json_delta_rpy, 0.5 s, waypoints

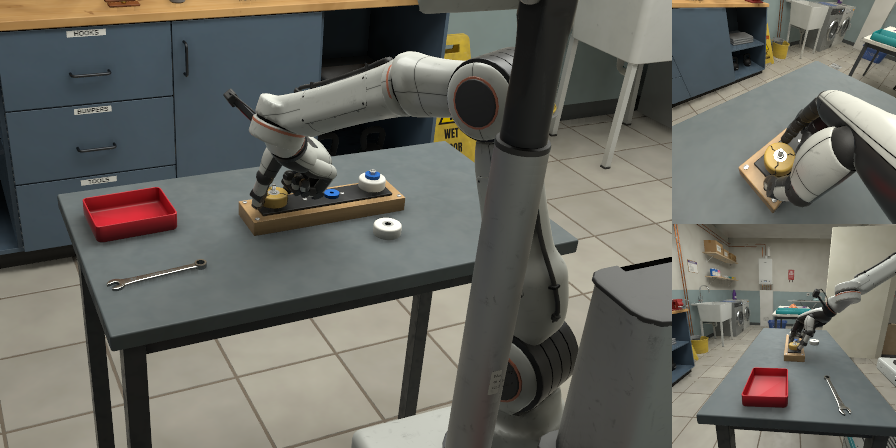R 680 132 63, 39 20 -90, 46 -89 0, 38, tips 22 25 177, 22 108 178, 9 62 105, -14 57 94, -30 56 84. Camera -654 622 791, 79 -37 -49, -39 -92 6

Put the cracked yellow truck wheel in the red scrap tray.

{"arm": {"position": {"x": -0.3, "y": 0.0, "z": 0.2}, "rotation": {"roll": 0.0, "pitch": 0.1, "yaw": 0.0}, "grip": 0.20, "thumb": {"thumb_x": 0.0, "thumb_y": 8.4, "thumb_z": 0.0}, "index": {"index_x": 0.1, "index_y": -5.1, "index_z": 0.1}, "middle": {"middle_x": 0.2, "middle_y": 0.6, "middle_z": -0.5}, "ring": {"ring_x": -0.4, "ring_y": 0.1, "ring_z": 0.2}, "little": {"little_x": -0.4, "little_y": 0.2, "little_z": -0.2}}}
